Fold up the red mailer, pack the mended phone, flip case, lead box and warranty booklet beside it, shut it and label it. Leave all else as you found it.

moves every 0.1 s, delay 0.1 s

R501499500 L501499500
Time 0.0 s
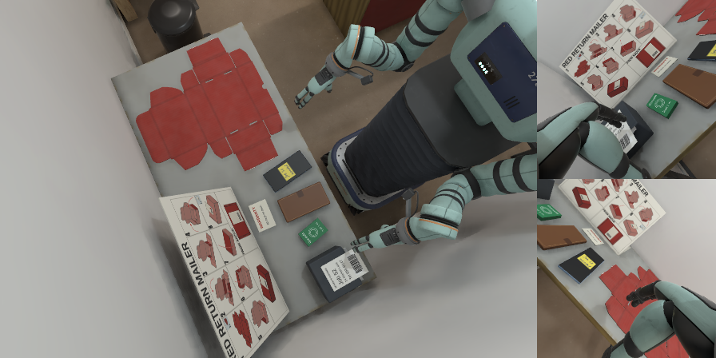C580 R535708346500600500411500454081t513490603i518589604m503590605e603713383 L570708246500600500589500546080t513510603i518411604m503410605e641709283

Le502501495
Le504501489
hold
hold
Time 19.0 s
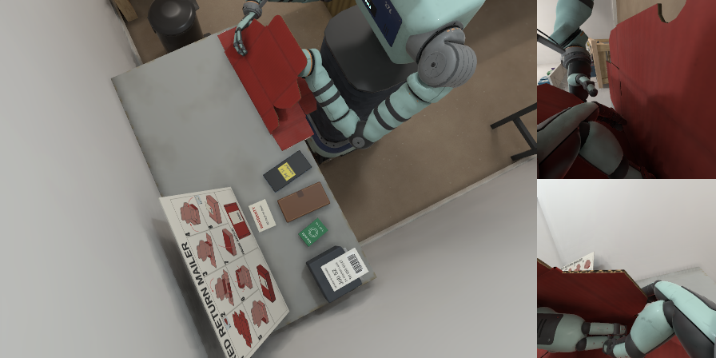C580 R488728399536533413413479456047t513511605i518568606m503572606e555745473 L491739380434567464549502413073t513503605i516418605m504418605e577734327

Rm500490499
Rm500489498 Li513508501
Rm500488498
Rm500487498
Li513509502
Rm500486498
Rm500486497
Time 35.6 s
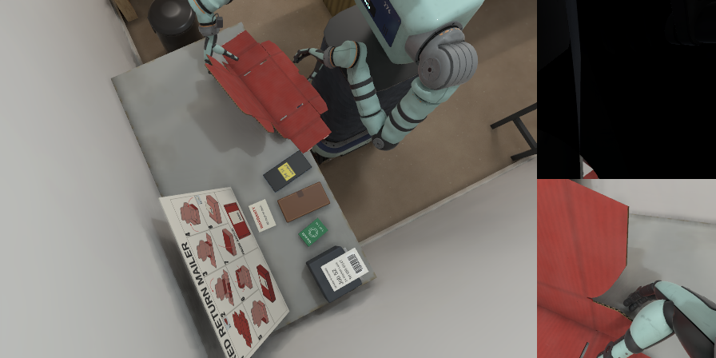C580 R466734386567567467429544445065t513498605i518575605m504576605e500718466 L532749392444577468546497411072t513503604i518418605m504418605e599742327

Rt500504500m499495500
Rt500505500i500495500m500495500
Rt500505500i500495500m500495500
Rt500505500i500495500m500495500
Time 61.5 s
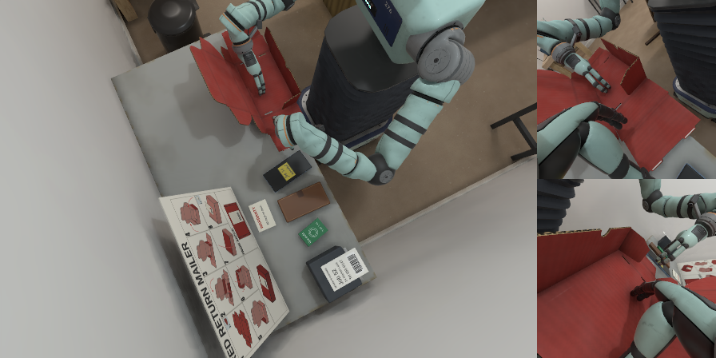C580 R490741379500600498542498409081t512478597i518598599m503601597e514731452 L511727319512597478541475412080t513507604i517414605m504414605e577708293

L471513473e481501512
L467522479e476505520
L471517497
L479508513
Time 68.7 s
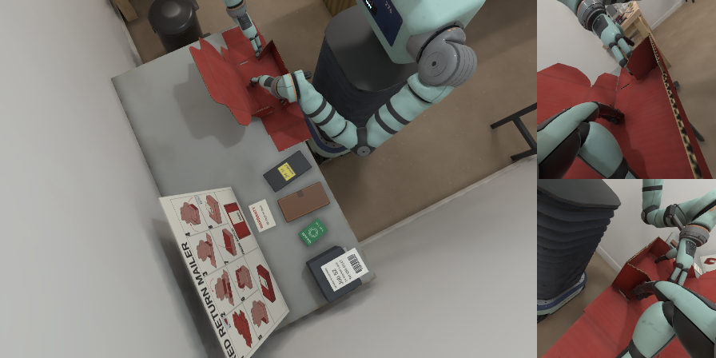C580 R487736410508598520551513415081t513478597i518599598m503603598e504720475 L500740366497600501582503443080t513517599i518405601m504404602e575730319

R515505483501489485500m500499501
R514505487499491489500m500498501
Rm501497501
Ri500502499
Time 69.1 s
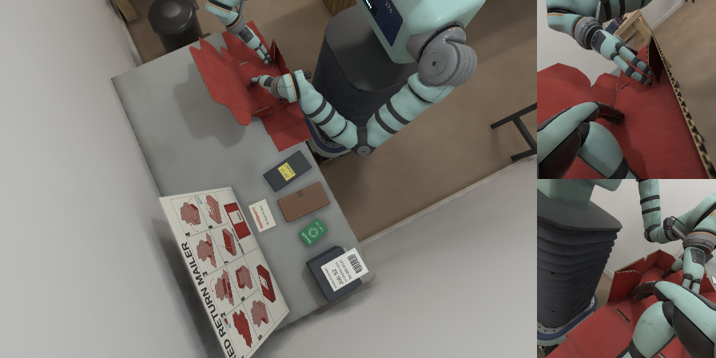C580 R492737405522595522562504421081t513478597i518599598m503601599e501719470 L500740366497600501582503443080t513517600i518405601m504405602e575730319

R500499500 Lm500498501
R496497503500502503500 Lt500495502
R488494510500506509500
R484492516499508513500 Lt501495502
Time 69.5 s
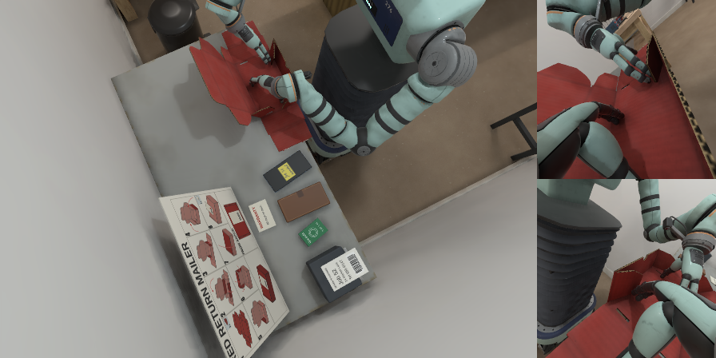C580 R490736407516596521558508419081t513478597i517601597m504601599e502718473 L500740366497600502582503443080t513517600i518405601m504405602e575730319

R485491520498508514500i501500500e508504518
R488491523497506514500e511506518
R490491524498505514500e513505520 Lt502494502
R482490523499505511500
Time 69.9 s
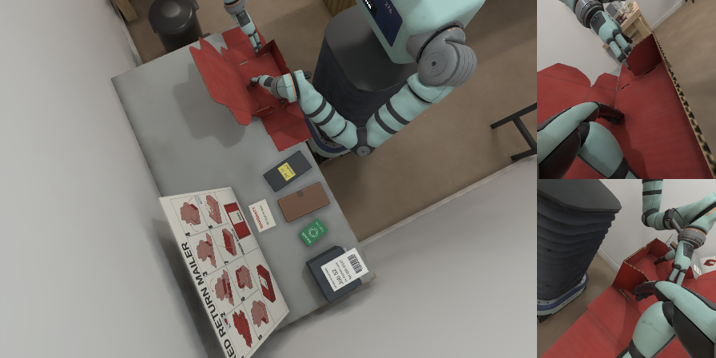C580 R484732417497599516546516413081t513478597i518601597m504601599e507720481 L500740366497600501582503443080t513517600i518405601m504404602e575730319

R467487521499504505500i500499500
R466489515500503501500
R482494506 L500514499500500498500t503495502
hold
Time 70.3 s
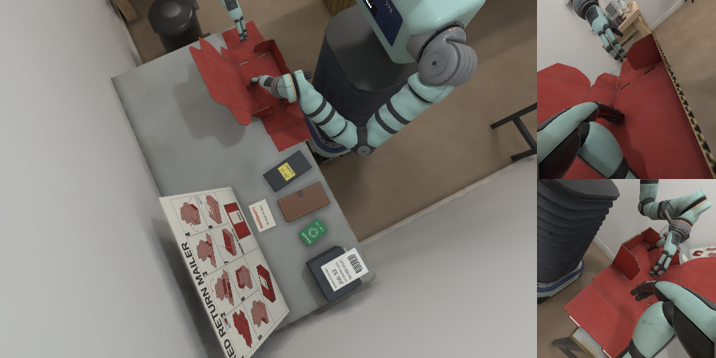C580 R473728424493599515542517411081t513478597i518600597m504601599e504716484 L500740366498600501582503443080t513517600i518405601m504404602e575730319

hold
Lt503494502
Lm499498501
hold
R498500499
hold
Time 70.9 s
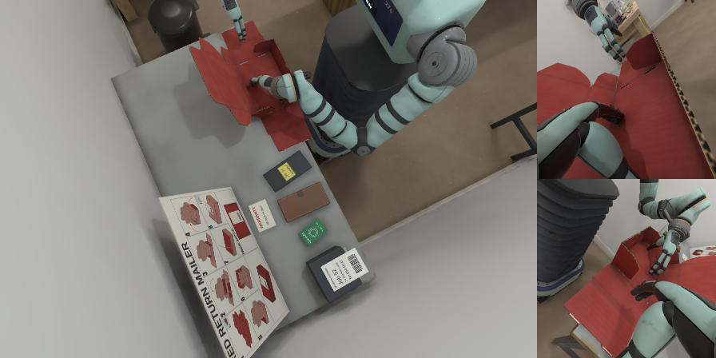C580 R473728423493599516542517411081t513478597i518600597m504601599e504716484 L500740366498600501582503443080t513517600i518405601m504404602e575730319

hold
hold
R483500501 Lm499499501
R467501502
R463501502
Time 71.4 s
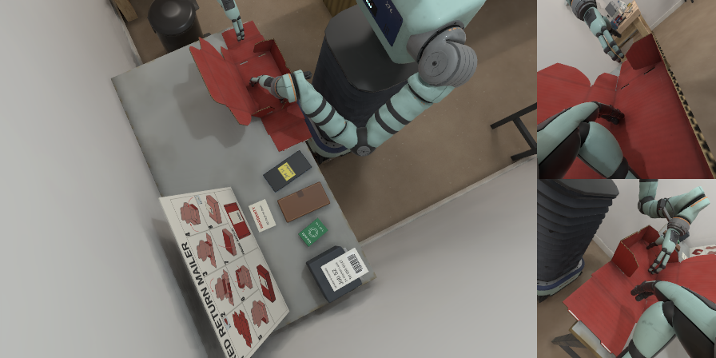C580 R468729424493599516542517411081t513478597i518600597m504601599e501714481 L500740366498600501582502443080t513517600i518405601m503404601e575730319

R462503501
R460513495
R462522488 Lm499499502
R479518480
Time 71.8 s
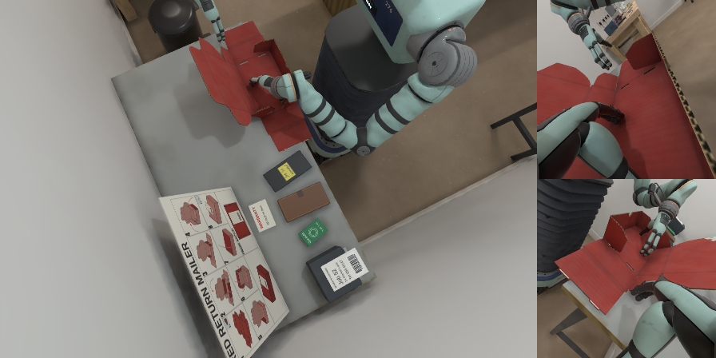C580 R449734422494599515542516411081t513478597i518600597m504601599e496712470 L500740366498600501582503443080t513517600i518405601m503404601e575730319

R497508476
R509503483
R516502493
R518500498 Lt503493503
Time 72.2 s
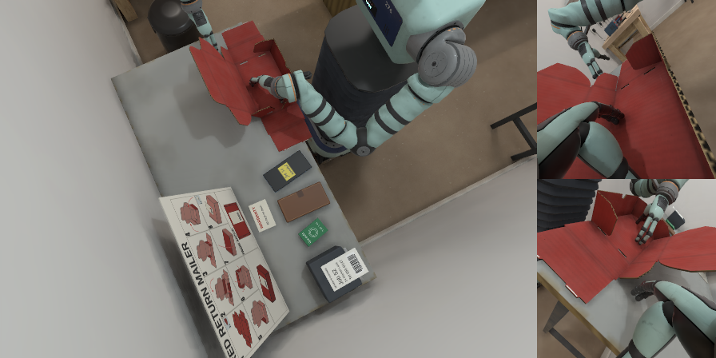C580 R452737415493598516542517411081t513478597i518600597m504601599e497715466 L500740366498600501582503443080t513517600i518405601m503404602e575730319

R518499500
R519497500
R519495500
R520493498e505503509
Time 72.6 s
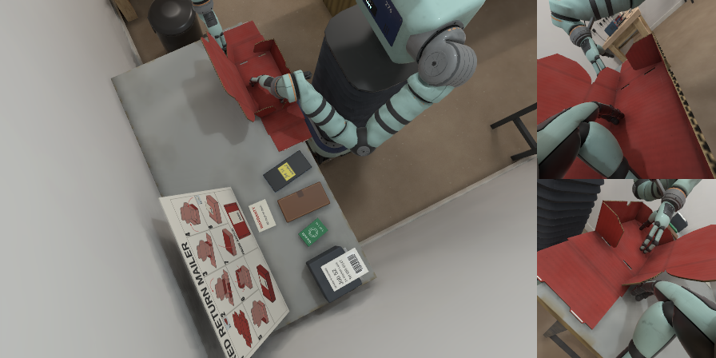C580 R459736415492598516541518411081t513478597i518599597m504601599e500717471 L500740366497600501582503443080t513517600i518405601m503404602e575730319

R521492495i500501500e504503506
R522492491500501499500
R522492488500502499500
R521494485500505499500m500501499
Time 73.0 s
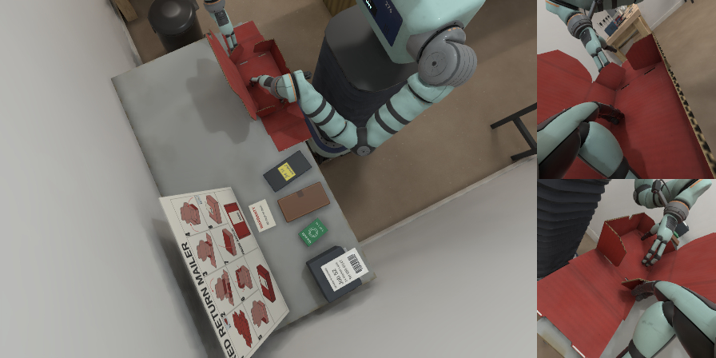C580 R469733412493598516540518410081t513478597i518600597m504600599e501717474 L500740366497600501582503443080t513517600i518405601m503404602e575730319

R519497482500508499500 Lm500498502
R516500479500512500500e505510490
R513503478500515500500m500502499e507512486
R508506479499516499500m500502499 Lt504492502
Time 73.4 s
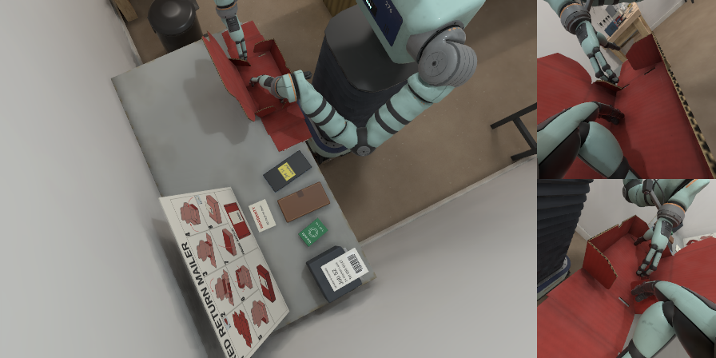C580 R477732404495598517526518405081t513478597i518601597m504600599e503721470 L500740366497600502582503443080t513517600i518405601m503404602e575730319

R496499505500496500500m500502499 L499500500500500500500m500499501
hold
hold
Rm499501500 Lm500501499
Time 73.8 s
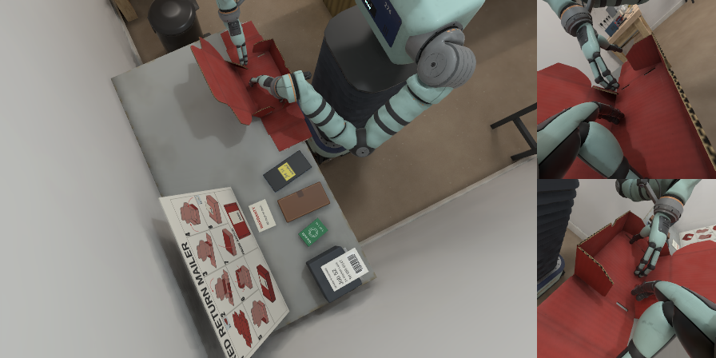C580 R476732404495598517526518405081t513478597i518601597m504601598e503720471 L499739366498600501582503443080t516514600i518405601m503403603e575730319

Lt501495502m500502499
Lt501496502
Lt502498501
Rm500500501 L501502500t502498501
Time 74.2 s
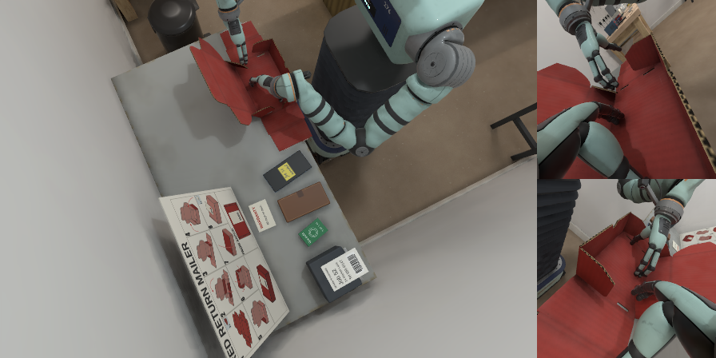C580 R477732404495598517526518405081t513478597i518601597m503602598e503720472 L500739366498600501582502443080t515513601i518405601m503405602e575730319

Rm500499501 L501504500t501499501
L502507500
L502510499t501499500
R501500497500501500500 L502512498
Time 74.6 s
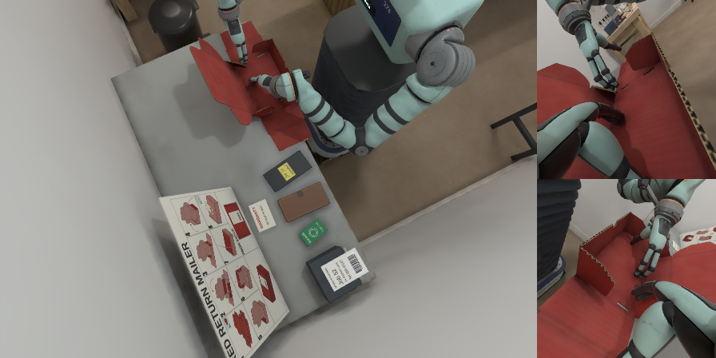C580 R477732404495598517526518405081t513478597i518601597m503601599e503720472 L500739366498600501582502443080t514515601i518405601m503405602e575730319

R504502491500505500500 Lm501499500
R506503486500509500500 Lt502499500
R505504484500511500500m500500499e505509488
R503503487500510500500
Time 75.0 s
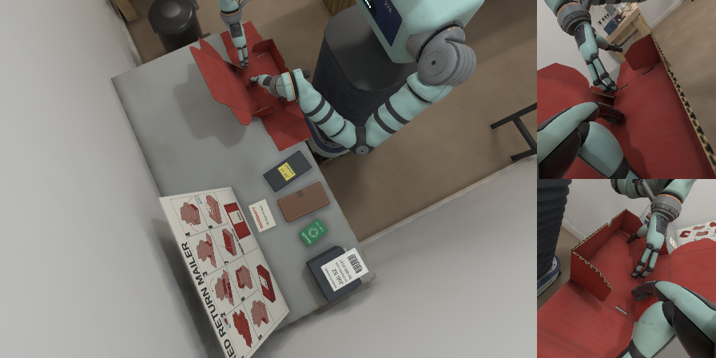C580 R478733400497598518515518403081t513478597i518601597m503600599e504722468 L500740366498600500582502443080t514515600i518405601m503405601e574730319

R502501492m500501499 Lm501499501
Lt502500501
Rm500502499
R500497502500498500500 Lm501499502
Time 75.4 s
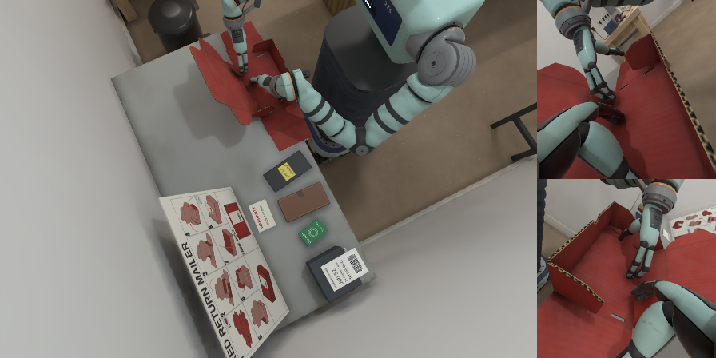C580 R479734398498598518511518402081t513478597i518601597m504600599e505723467 L499740366498600500582502443080t514516601i518405601m503405601e574730319

R497491509500493500500 Lt502500500
R493486516500488500500
R490486520500487500500m500501500 Lm500498501
R488487521500488500500e492487512
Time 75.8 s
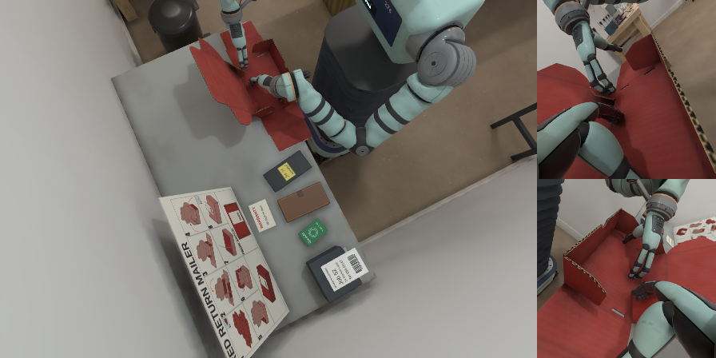C580 R477730403495598517523517404081t513478597i518601597m504601598e502718472 L500740366497600501582503443080t514516600i518405601m504405602e575730319

R485488522500489499500m500500501e493487511 Lt501501500
R485490520501492499500e493488511
R491494512501496500500
Rm500499500
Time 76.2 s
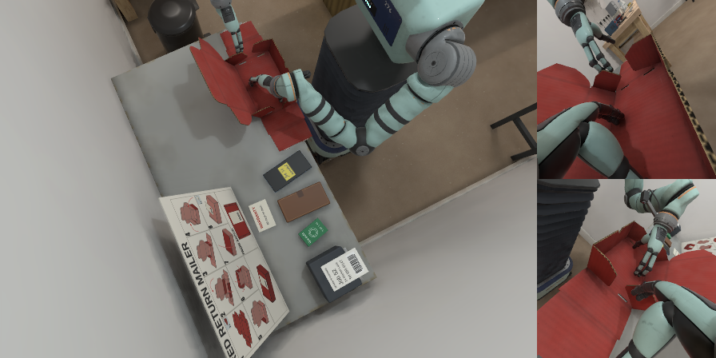C580 R471726413494599516536517408081t513478597i518601597m504601599e499714476 L500740366497600501582503443080t514516600i518405601m503405603e575730319

Lm501497500
Lt501501499
hold
hold
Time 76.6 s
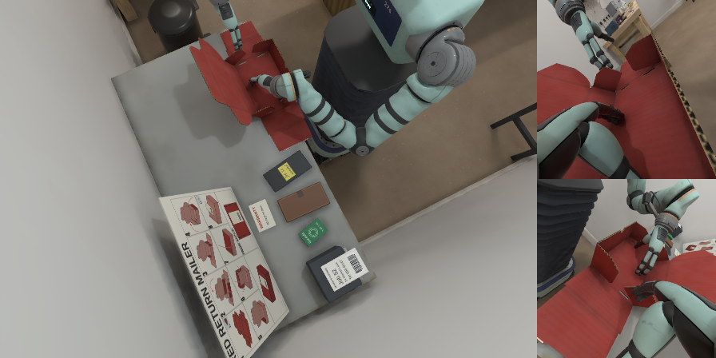C580 R471726413494598516537517409081t513478597i518601597m504600599e499714476 L500740366497600501582503443080t514516600i518405601m503405602e575730319

R501499498
Lm501497500
hold
Lt502501500
hold
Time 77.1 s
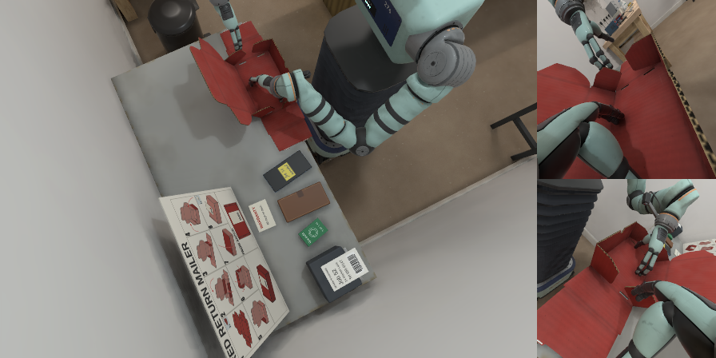C580 R471726413494598516537517409081t513478597i518601597m504600599e499714476 L499740366497600501582503443080t514516600i518405601m504404602e575730319

R501499499 Lm500497500
R508501510500498500500
R519505524499495500500
R528507530498495501500e524511531
R532506529497496502500e529513531 Lt502500500
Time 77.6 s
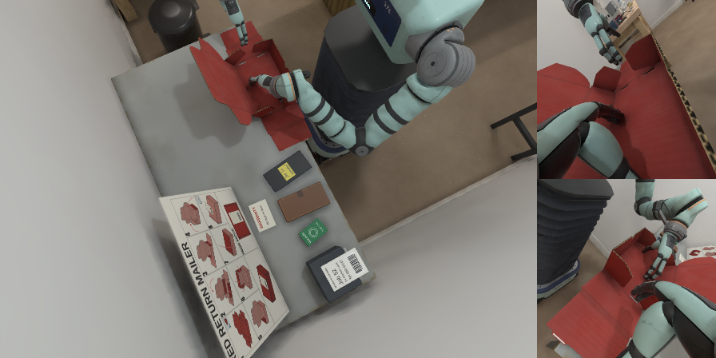C580 R478728421492599514541516410081t513478597i518601597m504600599e505716486 L499740366497600501582503443080t514517600i518405601m503404602e575730319

R535505525496497502500e533514529
R538504520496499502500e536516524 Lt502499501
R541504513496500502500e535516519
R541504506497500502500e532514513 Lm501499501
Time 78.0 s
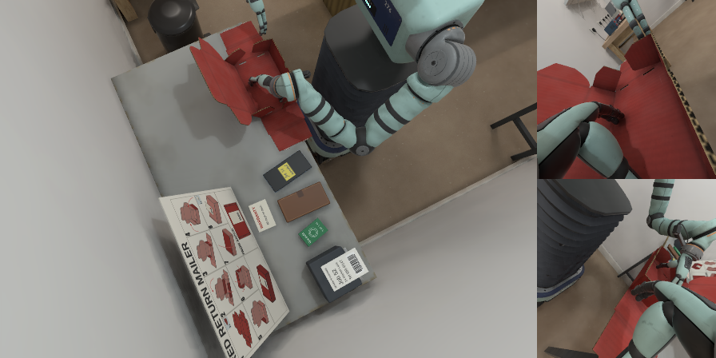C580 R494730430487599506543512410081t513478597i518601597m504600599e521723496 L500740366498600501582502443080t514516600i518405601m503403602e575730319

R533503489e516512499
R522500470e494508483
R509498469500499499500
R498497480 Lm501500501
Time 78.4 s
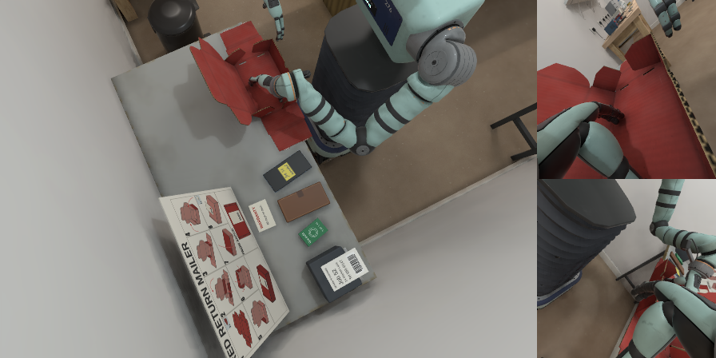C580 R504730422486599505543511410081t513478597i518601597m504600599e521727492 L500740366498600501582502443080t514516600i518405601m504403602e575730319

R494496489
R493496493 Lm500500501
R494497495
R495497496 Lm500500501
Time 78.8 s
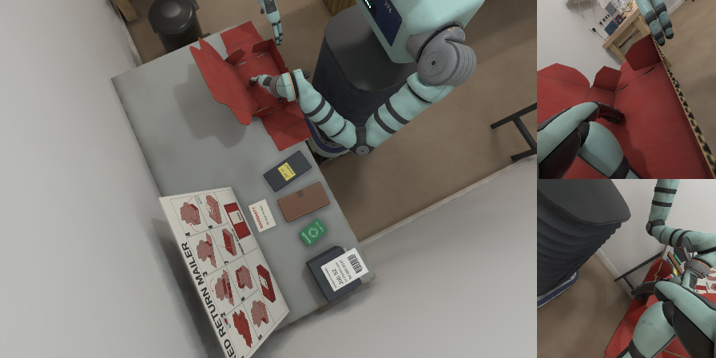C580 R502729419486599505543511411081t513478597i518601597m504600599e517726489 L499740366497600501582503443080t514516600i518405601m504404602e575730319

R497497497 Lm500501501
hold
Rm499501500
R500499499
hold
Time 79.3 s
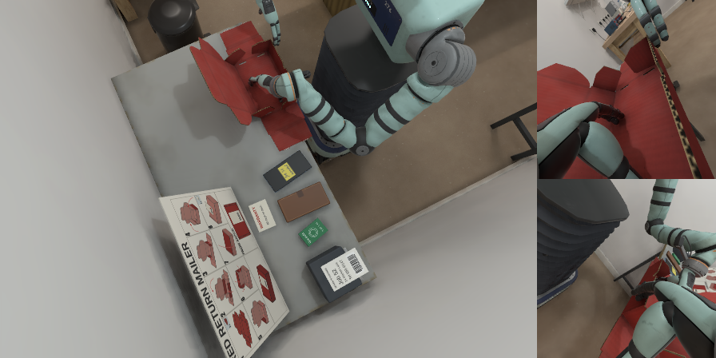C580 R501729418486599505543511411081t513478597i518601597m504601599e517725489 L499740366497600501582503443080t514517600i518405601m503404602e575730319

hold
Rm499500500 Lm500502501
hold
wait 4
R503500500
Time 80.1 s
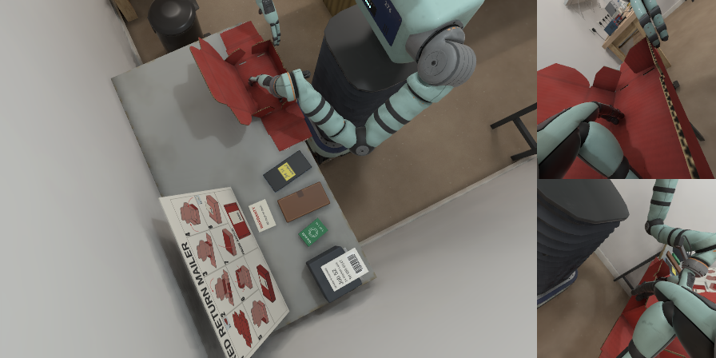C580 R501729418486599505543510411081t513478597i518601597m503601599e517725489 L499740366497600501582503443080t514517600i518405601m503404602e575730319

R507501502
R510501504 Lm501503502
R510502504e510505504 Lt502498501
R503501511m501500500e511504508 Lt502498500
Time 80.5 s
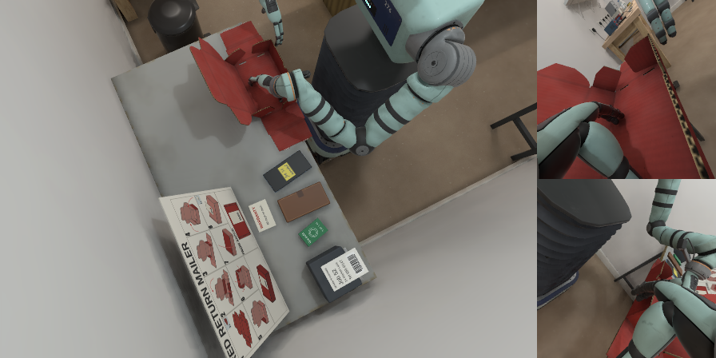C580 R504730420486599505543510410081t513478597i518601597m503601599e520726491 L499740366497600501582503443080t514517600i518405601m503404602e575730319

R494500521e512499516
R489500527e512495520
R488499528e511494519 Lt502498501
R491499519 Lt503498501m500504502
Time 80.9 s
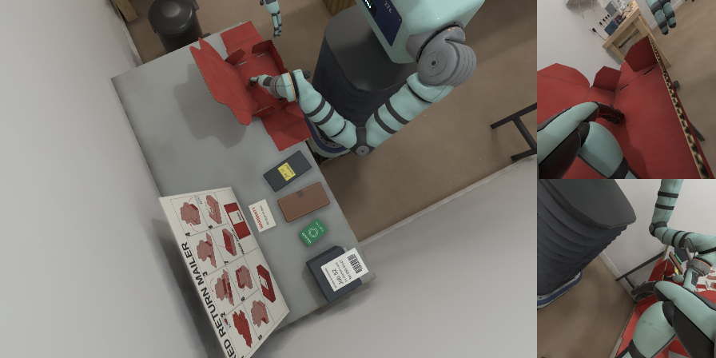C580 R500730432486599504543510410081t513478597i518601597m504601599e525725498 L500740366497600501582503443080t514517599i518405601m503403602e575730319

R496499506
Lt503498501
R500499499 Lm500505502
Rt500499499m500501499 Lt502500501i500499499m500503501
R484502507498504497500t500494495i500506495m500506495 L502504498t502506499i500493495m500497497
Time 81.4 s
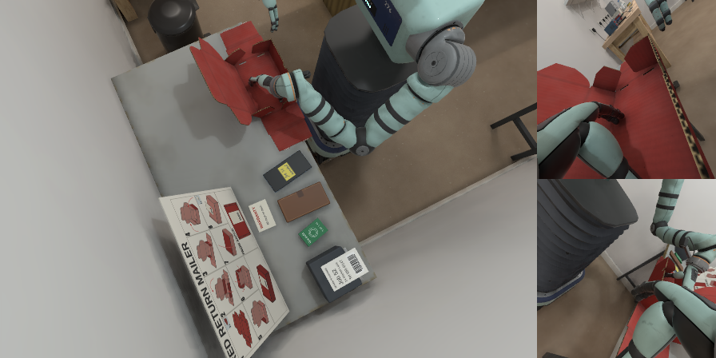C580 R499730433486599505543510410081t513478597i518601597m504601599e526724499 L500740366497600501582503443080t514517600i518405601m503404602e575730319

R462505518496509492500t500491492i500510492m500510492 L502493498t502511494i500488491m500493494
R457508525494510490500e501501499 L502476498t501512492m500491492
R465511527491510491500e506507496 L502460498501501501500t499510492m500491493
R478514527488509494500i500501499m500501499e514512494 L503460491500505500500t496504496m500494497
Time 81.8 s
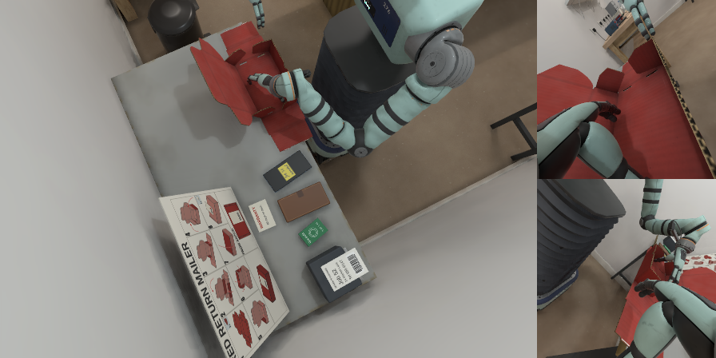C580 R484734441499600498533498406081t513470590i518610590m504610591e527725500 L499733366498600501582503443080t516527595i518394593m503396595e571726316

R488518525487508496500 L503470482500511500500t497501498m500497499
R493520524486508496500 L501483471500517499500e498484482
R495521523485507496500 L501494462499522498500e502488482
R497524516487506497500 L501499458499524499500e503488482
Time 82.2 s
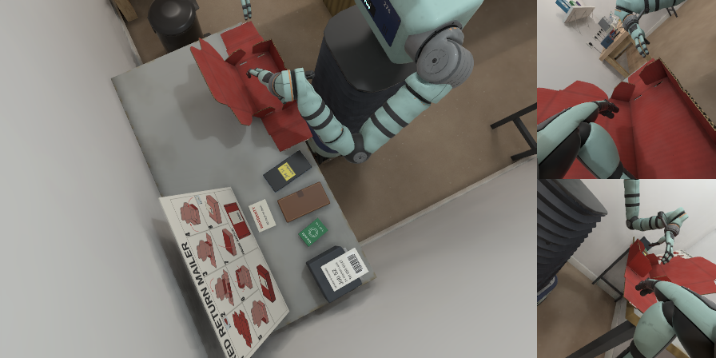C580 R479742451505597476520475405081t513469589i518610590m504611591e536731497 L500722356498600501569502427080t513529592i518393592m503392593e569719308

R500529507489504498500 L501501457500525499500e502486483
R502531501490503499500 L501511469500518499500e503495493
R502531500491502499500 L501525487e506510505
R504520496494501499500 L501533498499501500500e508518512
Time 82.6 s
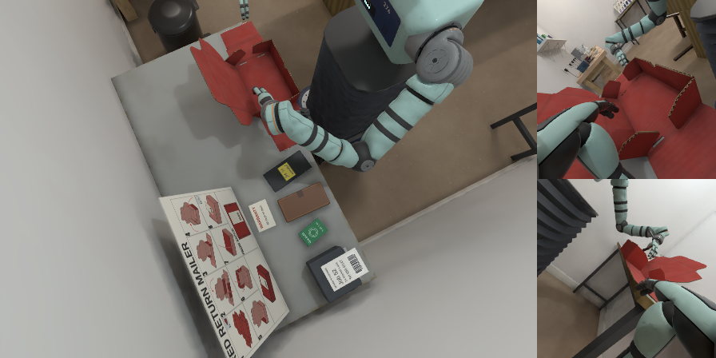C580 R478754454507591458514458410081t513469589i518610590m504611591e541737490 L500726341500600501544501410080t513529592i518393592m503392593e571717305

R506506488498501500500 L501534500499500500500e509519514
R507499484 L502526500e507514512
R508497484 L502515500
R506497488 L501508500
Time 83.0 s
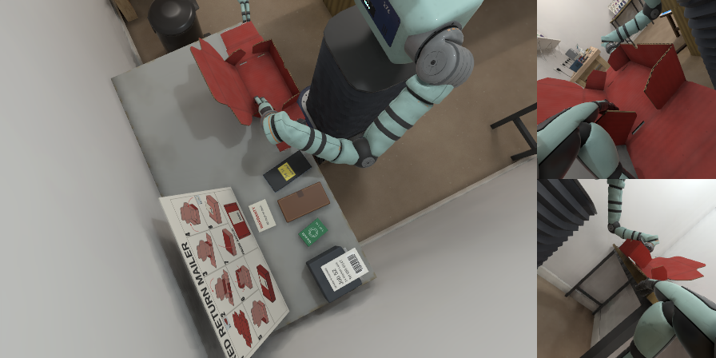C580 R480758449506589455513455412081t513469589i518610590m504611591e544740485 L500739341500600501544501410080t513529592i518393592m503392593e574723309

L501508500
L503509501
L507508502
L509509502
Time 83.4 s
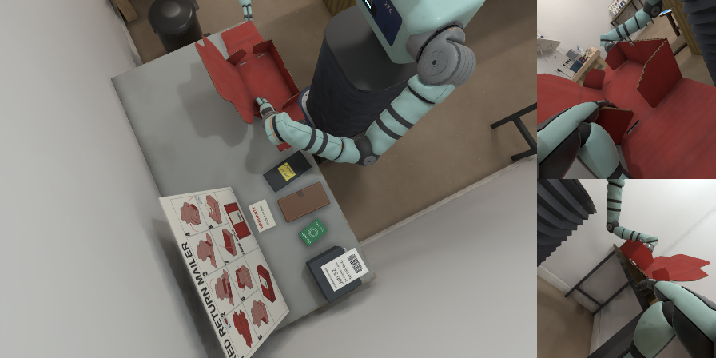C580 R482757447506589455513455412081t513469589i518610590m504611591e544740484 L501740342498600501543502410080t513529592i518393592m503392593e576725310

L509509503
L510509503
L509509503
L506510502
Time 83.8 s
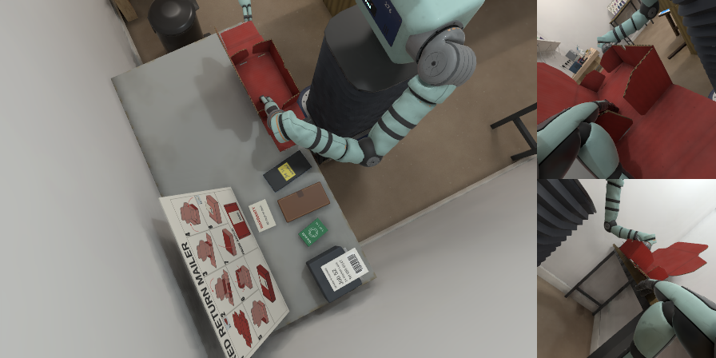C580 R482758447506589455513455412081t513469589i518610590m504611591e544740484 L506742344498600501543501410080t510529591i518393592m503391592e579727310

L504512501
L503513500t504500501m502502502
Lt505499501m502501500
Lt505496504i500503502m502502502
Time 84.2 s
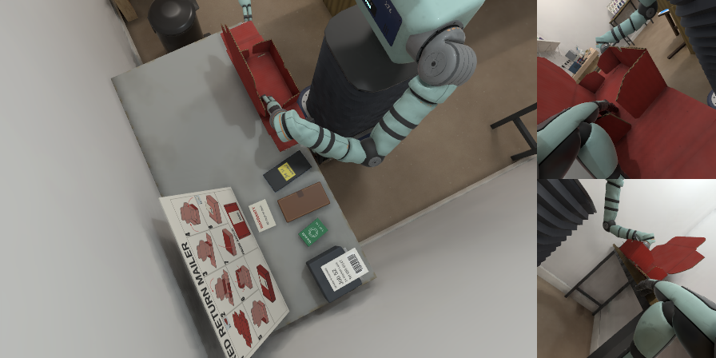C580 R482758447506589455513455412081t513469589i518610590m504611591e544740484 L506742344497600501544502410080t508529591i518393592m501390591e580727310

Lt505492506i500505503m502503502
Lt505488508i500508504m502505503
Lt505487508i500508504
Lt505487509i500508505
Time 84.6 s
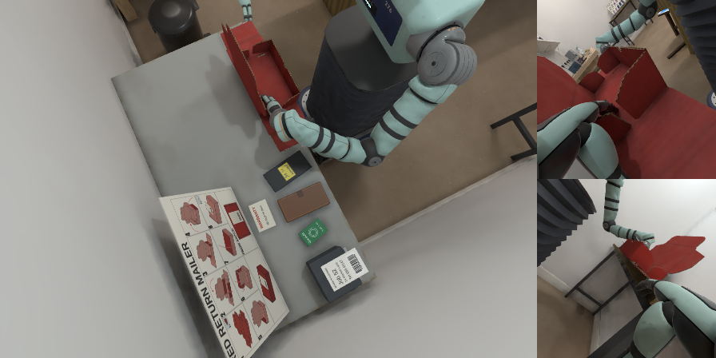C580 R482758447506589455513455412081t513469589i518610590m504611591e544740484 L506742345498600500544501410080t507529591i517394592m501391591e580727310

R500498499 Lt505486509i500509505m502506503
Lt505485509
R500498500
Lt505486509
hold
R500495498t500503503i500496503m500496503
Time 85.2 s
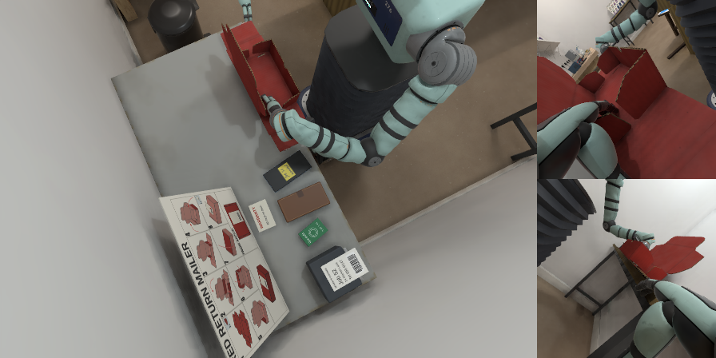C580 R482757447506589455513455412081t513469589i518610590m504611591e544740485 L506742345498600501543501410080t507528591i517394592m501391591e580727310

R501484496t500509508i500491508m500490508
R501473493t500511509i500488509m500488509
R502469491t500509506i500487508m500488508e495496506
R503469488500499500500t500506503i500486508m500488507e494497504
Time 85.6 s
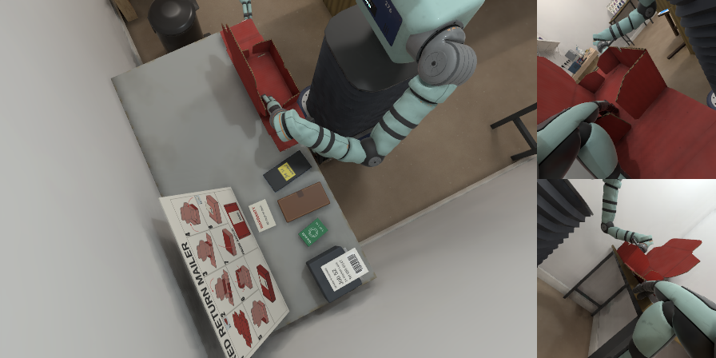C580 R482748445506589455513455412081t513479598i518598599m504598601e542739487 L506742345498600500543501410080t507528591i517394592m501391591e580727310

R503470485500498500500t500504502i500489506m500488505e491496505
R504471482500497500500t500504502i500489504m500489502e489495504
R504474481499495500500t500505503i500488502m500489501e487494503
R504477481499494499500t500507504i500491501m500488500e485494501
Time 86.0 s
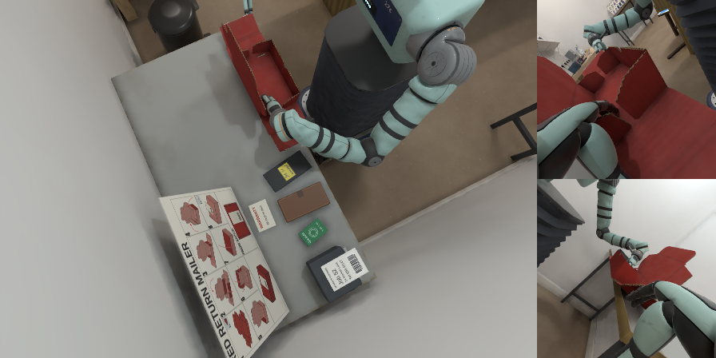C580 R484737439507589456516455412081t513484600i518585605m503584605e538736489 L506742345498600500543501410080t507528591i517394592m501391591e580727310

R503480481500494499500t500508503i500489500m500488500
R503482481500494500500t500512503i500489500m500489500
R503484481499493500500t500512502i500490500m500495500
R503486480498492499500t500511500i500496500m500497500
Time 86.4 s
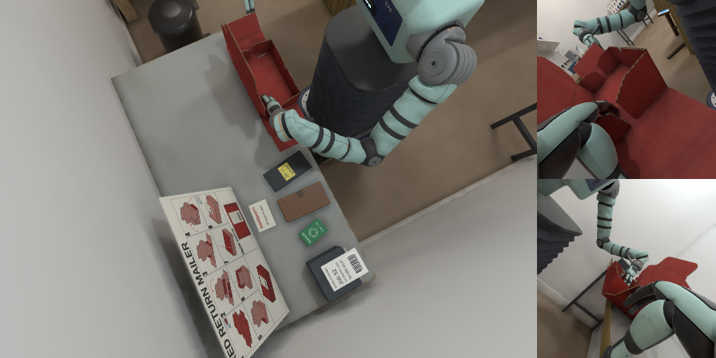C580 R485728430513589456525454415059t513497605i518570606m504569605e531734489 L506742345498600500543501410080t507528591i517394592m501391591e580727310

R503489479497492499500t500509499i500498500
R504490479496493499500t500509500
R504492480495493498500t500503500i500496499m500498499e492502485
R505493480494494498500t501515499i500488498m500494498
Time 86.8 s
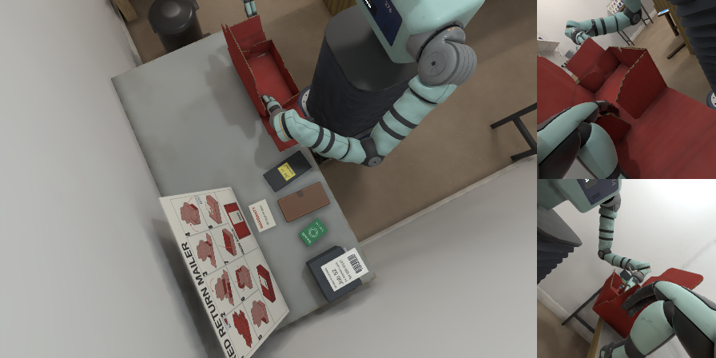C580 R487724422520586453534449421047t513507605i518567605m504567605e525733484 L506742345498600500543501410080t508528591i517394592m501391591e580727310

R506495480494496498500t502526496i500482497m500491498
R507498481494497497500t500499500i500504501m500503501
R507500482494498496500t499492501m500507502
R508501483493499496500t499488501m500510502
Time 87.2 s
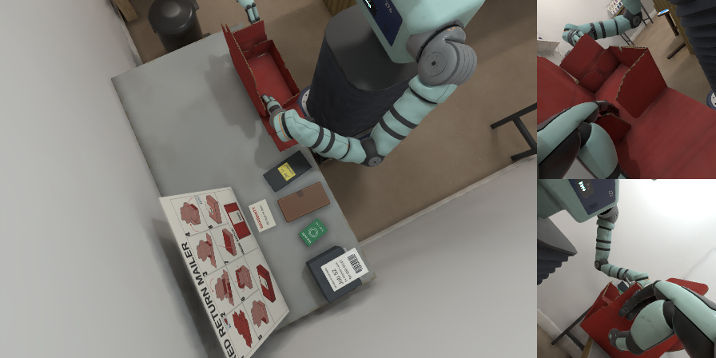C580 R490723414526581447535441427030t514519604i518560605m504563604e526736478 L506742345498600500543501410080t508528591i517394592m501391591e580727310

R508502483493500497500
R507502484493500497500m500505501
R507503486493500497500e511509482
R507505486495500497500i500502500m499504500e511509483
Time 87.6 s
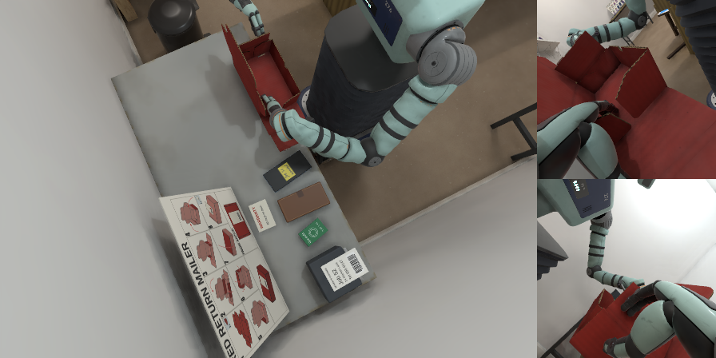C580 R493723408530573439533432435042t513511604i518565605m504567605e530739471 L506742345498600500543501410080t508528591i517394592m501391591e580727310

R506505486497500498500i500503500 Lt505488508i500508504m502505503
R505505487i500503500
R505506489502500501500i500503500m500500501
R505506491504500502500m501497500
